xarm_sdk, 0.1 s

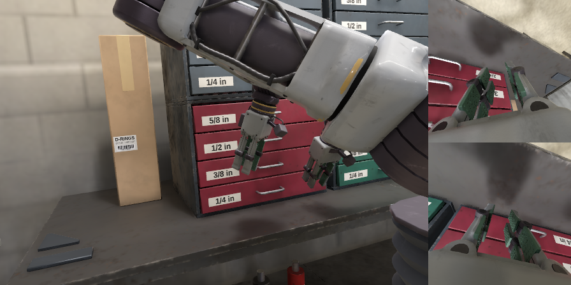R 594 -17 76, 51 0 -86, 0 100 0, 32. L 561 234 164, 28 24 -93, -64 77 1, 34. Camera -145 557 329, 94 -32 -13, -33 -94 -8
right.set_servo_cartesian([593.9, -16.9, 76.5, 179.9, 30.7, 179.9])
right.set_gripper_position(243)
left.set_servo_cartesian([561.3, 233.6, 163.6, 179.5, 21.7, -140.2])
left.set_gripper_position(258)

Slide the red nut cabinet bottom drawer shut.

right.set_servo_cartesian([549.2, -16.6, 84.3, 180.0, 30.6, 179.9])
right.set_gripper_position(546)
left.set_servo_cartesian([560.0, 233.2, 165.0, 179.5, 21.8, -140.2])
